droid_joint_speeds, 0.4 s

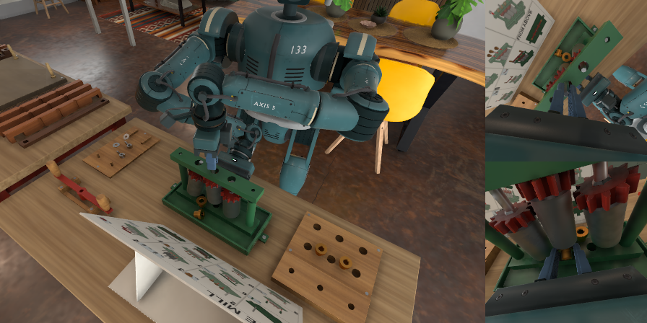R joints 85 8 -125 119 15 -104 -50, 433 -29 857, 89 -7 -44, -7 -100 0, 28. L joints 98 6 -84 78 97 -99 -1, 460 -34 1017, -2 0 -100, -96 -27 2, 10. Torso joints 359. Base. Camera 846 181 1475, -66 -24 -72, -38 92 5

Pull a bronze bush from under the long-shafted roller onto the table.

[0.00, 0.00, 0.00, 0.00, 0.00, 0.00, 0.00, 1.00, 0.02, 0.02, 0.01, 0.06, -0.01, 0.01, 0.03, 1.00, 0.000, 0.000, 0.000, 0.000]
